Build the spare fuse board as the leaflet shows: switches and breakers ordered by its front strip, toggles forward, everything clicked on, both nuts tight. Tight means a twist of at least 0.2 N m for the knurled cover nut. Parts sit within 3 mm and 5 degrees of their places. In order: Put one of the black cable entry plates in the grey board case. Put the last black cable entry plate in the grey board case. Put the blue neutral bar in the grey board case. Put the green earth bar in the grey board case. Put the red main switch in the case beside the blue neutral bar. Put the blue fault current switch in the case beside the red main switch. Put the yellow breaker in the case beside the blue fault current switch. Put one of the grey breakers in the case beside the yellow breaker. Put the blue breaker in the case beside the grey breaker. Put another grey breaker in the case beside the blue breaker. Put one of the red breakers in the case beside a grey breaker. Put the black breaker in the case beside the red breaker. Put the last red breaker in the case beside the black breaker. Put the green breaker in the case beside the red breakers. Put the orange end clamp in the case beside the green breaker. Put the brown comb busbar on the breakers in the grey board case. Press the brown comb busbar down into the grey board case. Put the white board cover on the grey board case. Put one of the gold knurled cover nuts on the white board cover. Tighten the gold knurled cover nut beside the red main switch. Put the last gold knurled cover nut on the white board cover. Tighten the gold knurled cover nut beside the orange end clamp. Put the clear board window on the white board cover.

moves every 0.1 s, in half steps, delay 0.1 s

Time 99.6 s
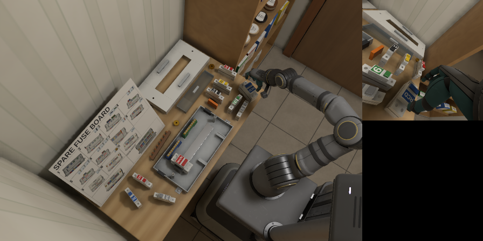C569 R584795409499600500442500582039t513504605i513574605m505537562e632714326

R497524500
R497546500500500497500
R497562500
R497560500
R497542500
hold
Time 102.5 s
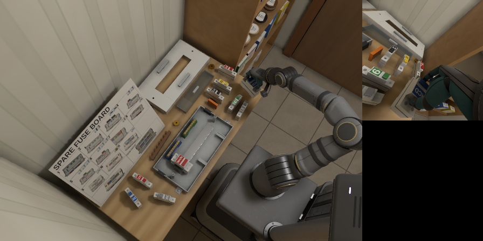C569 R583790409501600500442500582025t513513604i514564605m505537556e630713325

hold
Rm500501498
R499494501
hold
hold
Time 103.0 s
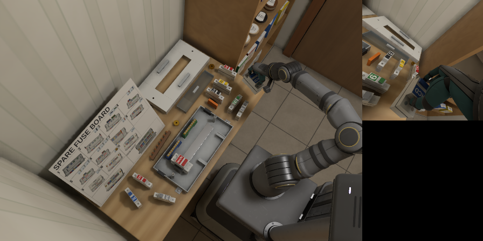C569 R584783409501600500442500582026t513513604i514564605m505538553e631712321

R488480490500476500500
R476462476500452500500
R461456460500430500500
R451462447500420500500
R443474438500414500500e551570538
R438482435500412500500
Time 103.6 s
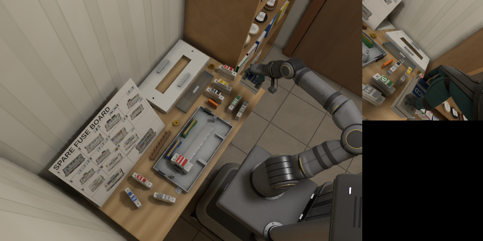C569 R579778404501600500421501561026t513513604i514564605m505538553e639719323

R436490434499412501500
R435494432499412501500
R436498431499412501500
R436498431499412501500
R436498431500412500500t503524495
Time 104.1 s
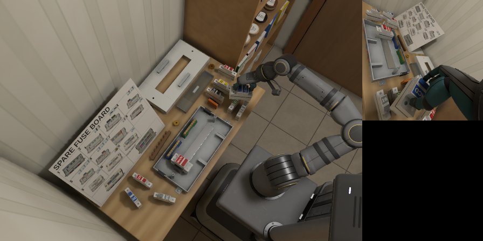C569 R567776391500600501400500507026t513513604i514564605m505538553e644730332

R435498432500412500500
R435500432499412501500
R435500432499412501500
R436500431499414501500e444524578
R436498431500414500500
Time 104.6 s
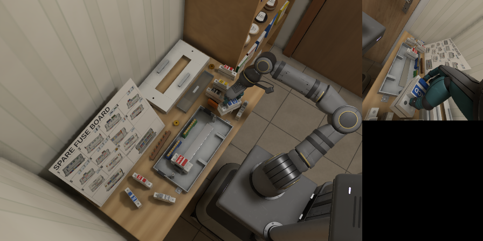C569 R554776377499600501414500449026t514512604i514564605m505538553e638735346

R436498431500414500500
R438498432500414500500
R436498434499414501500e403498557
R436498431499414501500e396486546
R436498431499414501500
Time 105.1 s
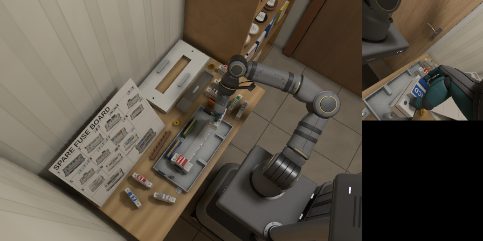C569 R542776364499600501457500410026t514512604i514564605m505538553e623738360

R436498431500414500500
R438500432500414500500
R438502432500414500500e373486513
R438504432499414501500e371486502
R438506432500414500500
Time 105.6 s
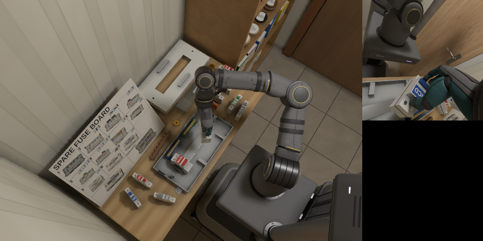C569 R528776349499600499520499402026t514512604i514564605m505538553e595735367

R438514432499414501500e372496485
R442524437500416500500e375498476
R453548448500424500500e395504474
R466570463500434500500e418504475
R481584479500456500500e447512486
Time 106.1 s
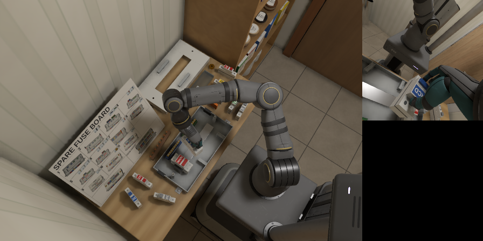C569 R518780338500600498566499425026t514512604i514564605m505538553e576735365

R491584490e470518497
R499560496
R500534500
hold
hold
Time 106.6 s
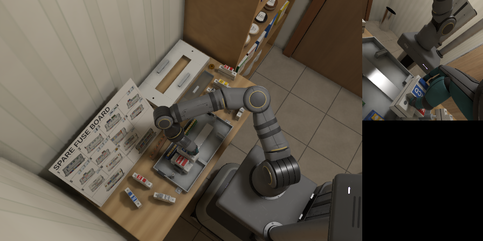C569 R515794335500600498579498439026t514512604i514564605m505538553e568738364

hold
hold
hold
hold
R503496500
hold
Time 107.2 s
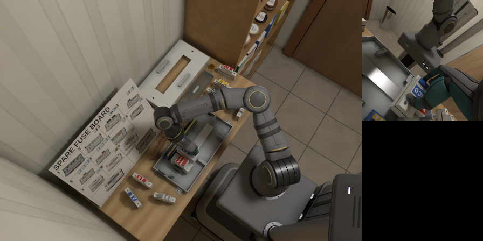C569 R515795335500600498579499439026t514512604i514564605m505538553e569738364

hold
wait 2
R499508496500496503500
R498518491500492503500
R498528491
R497532494
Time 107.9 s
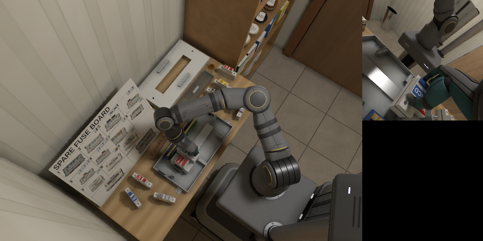C569 R515795335499600498580499440026t514512604i514564605m505538553e568738364

R499530496
R500526497
R500522500e496502498
R500520500e497496497
R500522500e497492494
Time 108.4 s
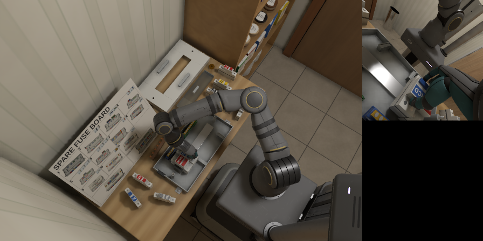C569 R515801334499600498581500442026t514512604i514564605m505538553e567741364

R500522500e495492494
R500522500e496496496
R501520501
hold
R499516501t500524495
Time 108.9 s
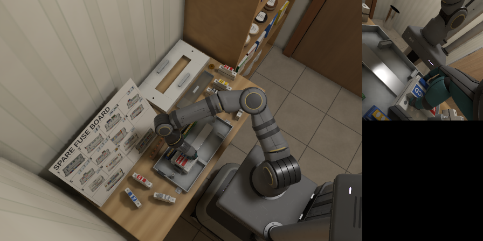C569 R515804334499600498581500442026t514512604i514563605m505538553e566739363

R499504501
R499490501
R499488501
hold
hold
hold
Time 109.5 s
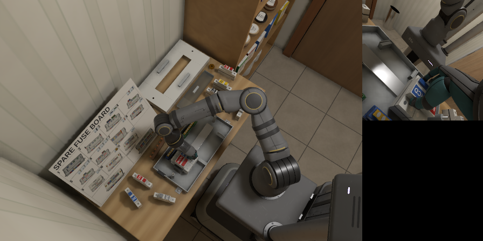C569 R515804334499600498581500442026t514512605i514564605m505538553e566739363

Rt501518497i501481496
Rt500506499i500494499
Rt500499500i500501500
Rt500498500
Rt500498500i500501500
Rt500498500i500502500
Rt500495500i500505500m500500501
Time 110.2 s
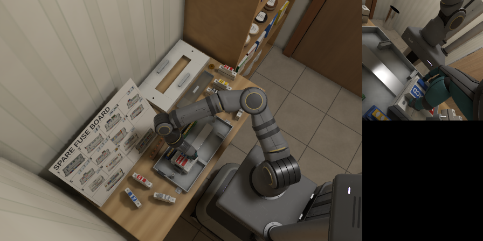C569 R515803334499600498581500442030t514509605i514567605m505538553e566738363

Rt499494500i499508500m500499505
Ri499506500m500498506
Rt499498500m500499506
R500498500m500500505
R500484500
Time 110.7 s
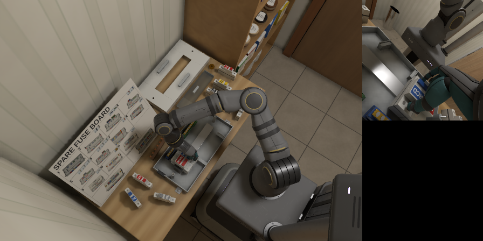C569 R515803334499600498581500442038t513504605i513574606m505536559e566738363

R501468501m500500503
R501452501
R501444501
R500456500
hold
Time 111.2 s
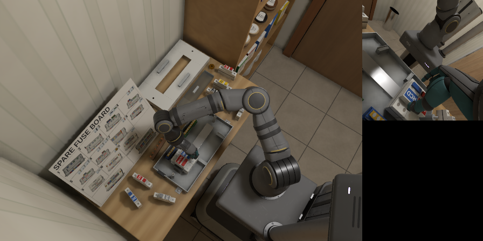C569 R515796334499600498581500442038t513504605i513574606m505536562e568736362

hold
R501496501
hold
hold
B500499500
B496491500
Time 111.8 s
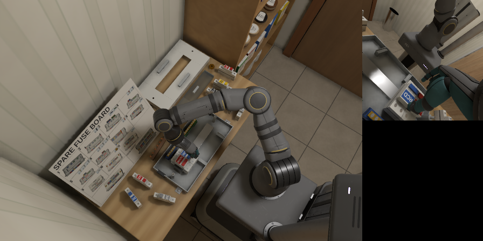C569 R515794334499600498581500442038t513504605i513574606m505536562e568735362

B491477500
B486464500
B485459500
B486465500
B492478500
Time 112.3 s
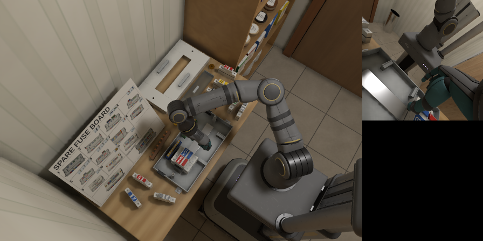C569 R529794343499600498581500442038t513504605i513574606m505536562e580735369

hold
hold
R496500498
hold
hold
